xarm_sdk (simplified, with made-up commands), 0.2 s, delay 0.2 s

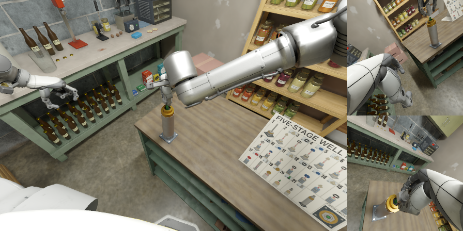R 553 180 283, 0 0 -100, 85 52 0, 31, tips 15 26 134, 26 73 135, 6 73 136, -12 47 60. L 434 600 252, -4 -6 -100, -86 50 0, 37, tips 13 -14 128, 16 -88 129, 7 -47 80, -11 -43 71. Base. Camera 129 27 708, 62 18 -76, 28 -96 0
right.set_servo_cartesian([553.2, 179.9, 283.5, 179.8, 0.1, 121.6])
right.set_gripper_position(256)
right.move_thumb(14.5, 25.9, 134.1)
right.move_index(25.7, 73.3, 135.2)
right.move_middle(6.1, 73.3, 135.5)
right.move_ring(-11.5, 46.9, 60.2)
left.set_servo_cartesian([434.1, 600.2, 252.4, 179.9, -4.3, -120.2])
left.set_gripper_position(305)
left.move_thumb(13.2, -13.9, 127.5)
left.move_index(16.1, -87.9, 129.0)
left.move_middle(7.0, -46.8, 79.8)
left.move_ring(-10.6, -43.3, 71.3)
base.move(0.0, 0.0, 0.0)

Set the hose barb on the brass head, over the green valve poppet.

right.set_servo_cartesian([552.8, 180.5, 275.4, 179.7, -0.2, 123.1])
right.set_gripper_position(137)
right.move_thumb(14.5, 48.8, 127.1)
right.move_index(23.8, 61.8, 132.3)
right.move_middle(5.9, 61.6, 131.5)
right.move_ring(-11.5, 47.0, 60.3)
left.set_servo_cartesian([434.2, 599.8, 252.3, 179.9, -4.3, -120.2])
left.move_thumb(13.1, -13.8, 127.5)
left.move_middle(7.0, -46.6, 79.7)
left.move_ring(-10.6, -43.6, 70.5)
base.move(0.1, 0.0, 0.0)
